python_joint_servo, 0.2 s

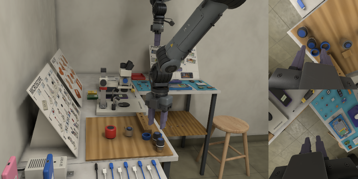R joints 27 61 -60 115 -74 -36 131, 300 -300 335, 0 0 -100, 0 -100 0, 17. L joints -29 37 -27 85 -19 -39 130, 119 337 99, 0 1 -100, 96 -27 0, 43. Torso joints 769. Base. Camera -65 1187 515, 30 -90 -31, -94 -33 5
right.servo_j([0.465, 1.058, -1.051, 2.010, -1.292, -0.634, 2.295])
right.gripper.move(0.017)
left.servo_j([-0.500, 0.654, -0.469, 1.478, -0.338, -0.688, 2.264])
left.gripper.move(0.043)
torso.move(0.769)
base.move(0.000, 0.000, 0.000)

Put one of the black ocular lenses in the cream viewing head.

left.servo_j([-0.499, 0.648, -0.464, 1.447, -0.337, -0.658, 2.260])
